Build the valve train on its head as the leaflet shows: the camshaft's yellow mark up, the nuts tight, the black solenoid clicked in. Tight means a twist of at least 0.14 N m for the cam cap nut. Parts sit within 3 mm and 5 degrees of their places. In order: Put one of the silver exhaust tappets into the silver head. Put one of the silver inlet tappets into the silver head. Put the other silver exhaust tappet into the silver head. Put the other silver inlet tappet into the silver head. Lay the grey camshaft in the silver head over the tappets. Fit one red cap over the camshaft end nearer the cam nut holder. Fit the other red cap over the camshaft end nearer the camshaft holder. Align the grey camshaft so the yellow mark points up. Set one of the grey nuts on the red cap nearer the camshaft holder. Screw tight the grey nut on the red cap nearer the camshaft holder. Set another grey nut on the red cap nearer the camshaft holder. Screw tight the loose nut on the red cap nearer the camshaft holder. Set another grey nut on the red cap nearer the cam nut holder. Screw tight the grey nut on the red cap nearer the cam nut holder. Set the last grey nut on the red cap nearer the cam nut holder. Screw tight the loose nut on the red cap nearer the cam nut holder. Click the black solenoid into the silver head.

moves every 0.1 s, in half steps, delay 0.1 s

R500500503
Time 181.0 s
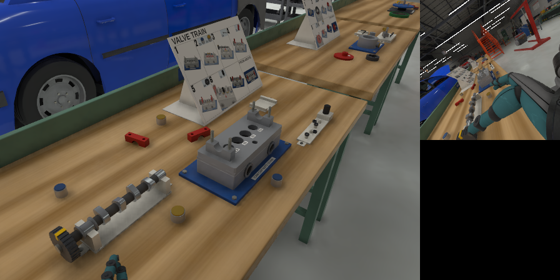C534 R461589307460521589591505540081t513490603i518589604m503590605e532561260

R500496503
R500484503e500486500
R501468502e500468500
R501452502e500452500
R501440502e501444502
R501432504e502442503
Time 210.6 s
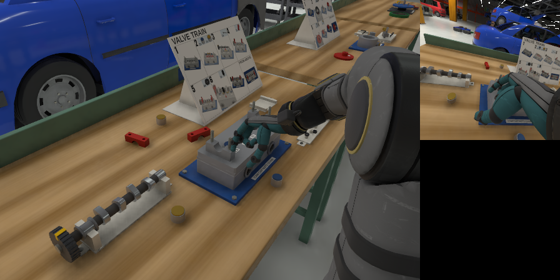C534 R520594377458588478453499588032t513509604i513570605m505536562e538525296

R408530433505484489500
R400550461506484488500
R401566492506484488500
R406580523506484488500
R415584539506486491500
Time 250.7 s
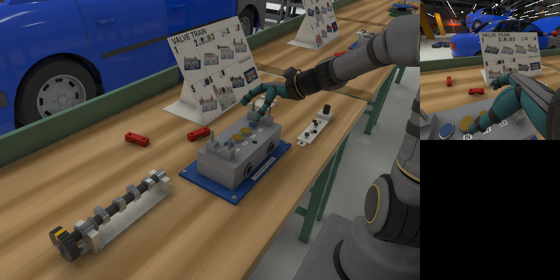C534 R532594431433572482475501597081t512491603i518588604m503588605e582525348

R498436501
R500436500
R500448500
R498462501
hold
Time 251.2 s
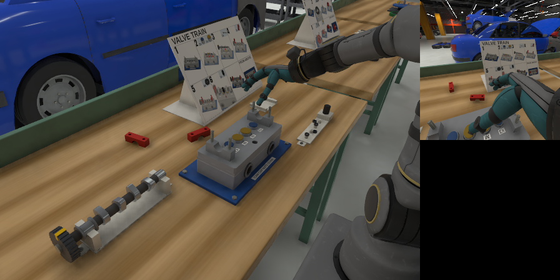C534 R532583431433573482475501597081t512491603i518588604m503588605e581524342

R498490501
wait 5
R498502501
hold
hold
hold
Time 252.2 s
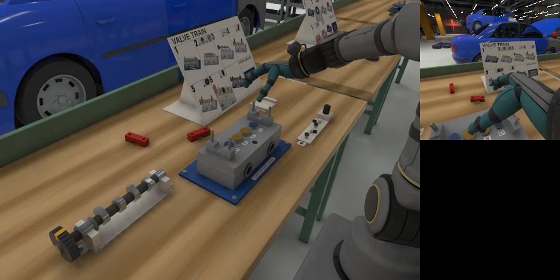C534 R531581431433572482475501597081t512491603i518588604m503588605e580524341

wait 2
R494500502500498500500
R480498500501496502500
R460498496502494503500
R439498490503490508500
R418500485504486509500
R397502476504482512500
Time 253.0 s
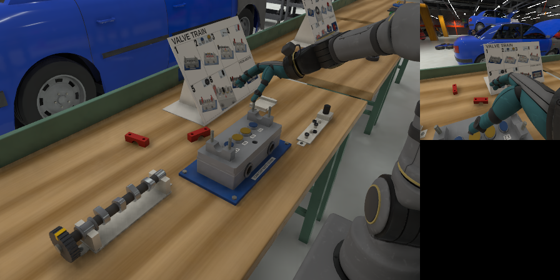C534 R526581431433571481472499596081t512491603i518588604m503588605e580524342

R378506467504480512500
R363510453502480513500
R354516440501478512500e479506530
R346522423500478510500e471506528
R343532404499476508500e460508524
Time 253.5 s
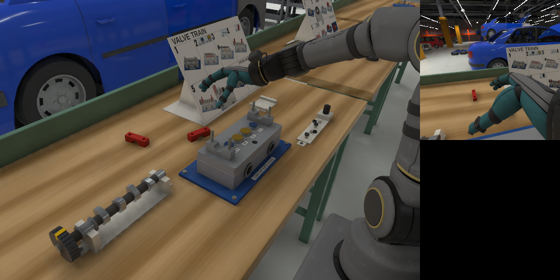C534 R502582423430566473459495591081t512491603i518588604m503588605e579525348

R342540389498476504500e454510521
R356546377497476500500e448512513
R370548369498478497500e446512507
R384552362498478494500e444512498
R399552363500480493500e447512491
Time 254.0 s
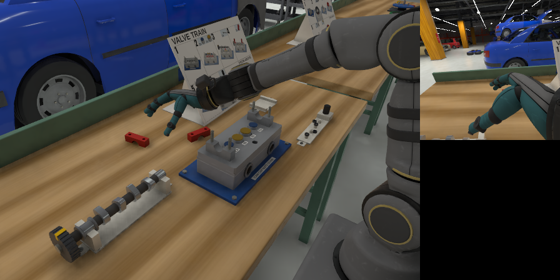C534 R472590400434564460445495583081t512491603i518588604m503588605e570527352

R419552369499482491500e451512486
R434548380500484490500e456510483
R450540396501486492500e463508482
R464532415503488493500e471508484
R479524439501492494500e481506487
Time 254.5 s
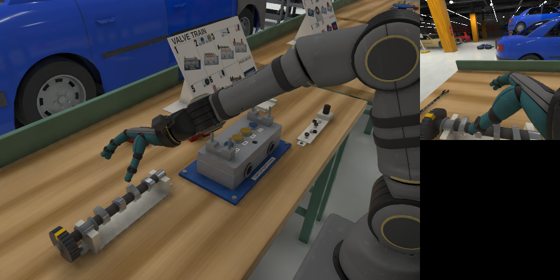C534 R456600374444568453434499576081t512491603i518588604m503588605e560529349

R488514462
hold
hold
hold
hold
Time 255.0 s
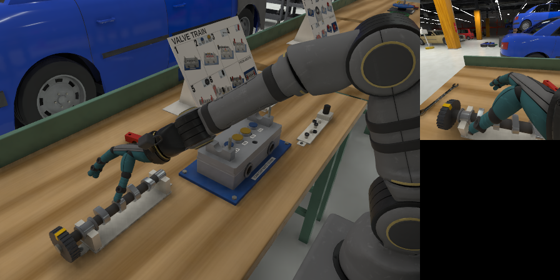C534 R453604366447570451432500573081t512491603i518588604m503588605e558530347

R501500502
hold
Rt500504501i500497501m500499500
R501506502t500511501i500489501m500493500
R501516502t500515501i500485501m500488500
R501532502t500513500i500488500m500488500
R501548502t500512500i500489500m500488500
R501550502t500506500i500495500m500488500
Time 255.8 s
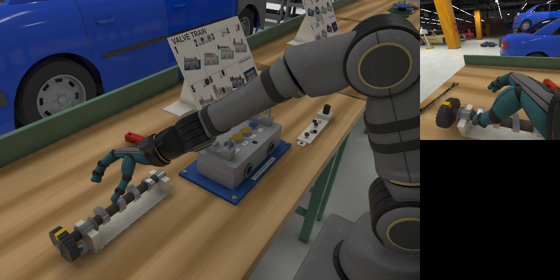C534 R453606366447570451432500573059t512504605i518574605m503578605e557530348

R501542502500498500500t500507500i500495500m500493500
R501526502i500496500m500495500
Rt500505500m500499500
Rt500499500i500499500m500499500
Rt501505499i500496499m500497499
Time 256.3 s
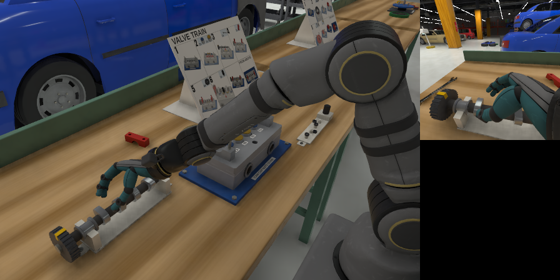C534 R453614366448570451431500573040t512514604i518566605m504567605e552533348

Rt500499500i500499500m500498500
hold
Rt500498500
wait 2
R500508503
R497520502500502500500
R497540502
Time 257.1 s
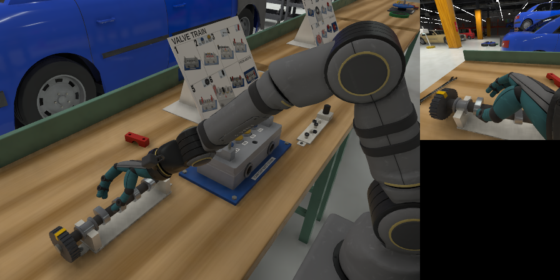C534 R453614366448570451431500573038t513514604i518565605m504565605e552533348

R497552502
R500552503
R498542501
R501526502
hold
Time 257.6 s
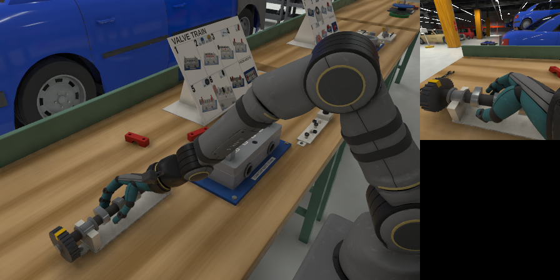C534 R452624366448570451432500573038t513514604i518565605m504565605e546536348

hold
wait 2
Rt500505500i500495500m500495500
hold
Ri500495500m500495500
Rt500504500i500495500m500495500
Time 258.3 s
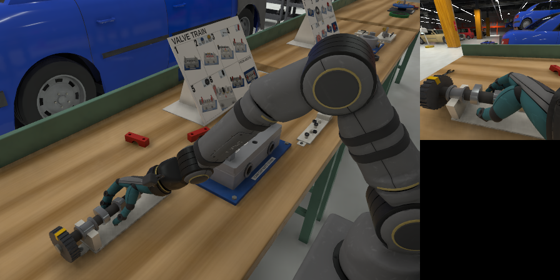C534 R452625366448570451432500573032t513517604i518561605m504561605e545537348

Ri500495500m500495500
Rt500503500i500494500m500495500
Rt500503500i500494500m500495500
Rt500504500i500494500m500495500
Rt500504500i500494500m500495500
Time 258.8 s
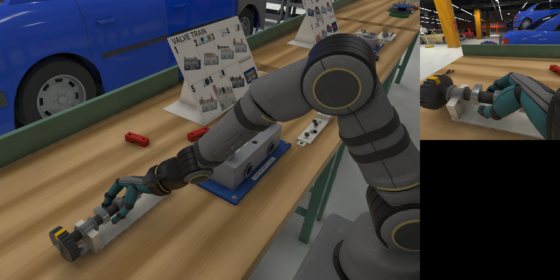C534 R452625366448570451432500573020t513521604i518553606m504554605e545537348

Rt500504500m500495500
Rt500504500
Rt500504500i500499499
Rt500504500
Rt500503499i500495498m500498499
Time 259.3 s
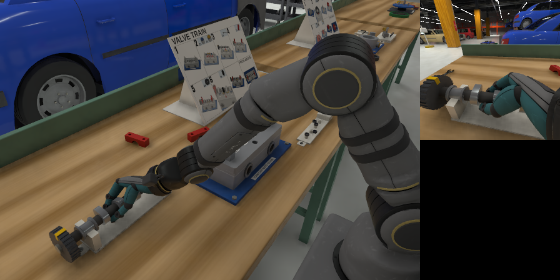C534 R452625366448570451432500573009t513527604i518549606m504548606e545537348

Rt501510497i499490497m500496498
Rt501512496i499489497m500495498
Rt501512496i499489496
Rt502512496i499489496
R501492502t503513495i499488495m500498499
R501484502t503515495i499487495m500497499
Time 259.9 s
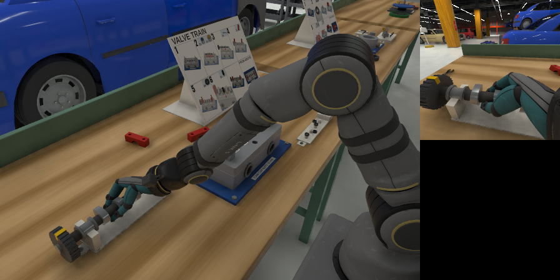C534 R452625366448570451432500573003t512530604i517547605m504543604e545537348

R501470502t504518493i499485494m500496498
R501454502t505520492i499483493
R502438503500500503500t506521491
R504434502t508520492i500484493
R510424507t506517494i496487494m501498499
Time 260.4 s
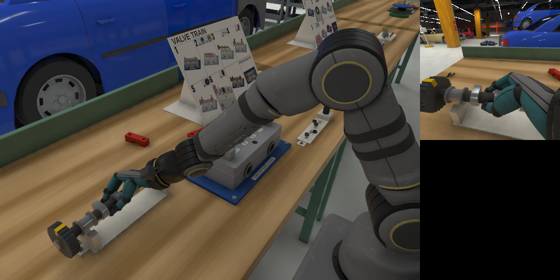C534 R452619366448570451432500573001t510530603i522546606m503542603e548535348

R517420513498500501500t508513495i497490495
R523408518t514513496i501492497
R531400522t511511496m500498499
R543398533498500501500t509512496i499488495
R557406542
